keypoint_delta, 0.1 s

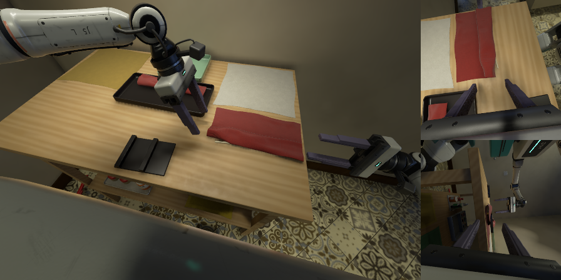R 321 406 264, -97 0 24, 6 -97 22, 65. L -34 365 339, 33 94 -8, -24 0 -97, 82. Base. Head 14 54. Camera 422, 0 81 58, 100 0 0

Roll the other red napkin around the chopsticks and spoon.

R499499500508510533492494467 L474505505526487486529488500 B500500500
